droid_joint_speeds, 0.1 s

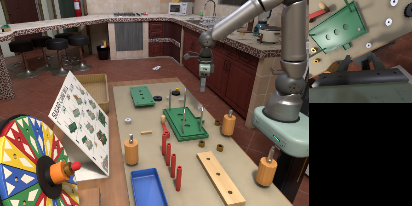R joints 21 7 -3 122 0 51 -2, 393 -153 170, 0 0 -100, -37 -93 0, 64. Torso joints 506. Base. Camera 848 803 592, -20 -87 -45, -98 22 1

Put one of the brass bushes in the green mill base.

[-0.35, -0.04, 0.11, 0.64, -0.03, -0.59, 1.37, 0.53, 0.000, 0.000, 0.000, 0.00]
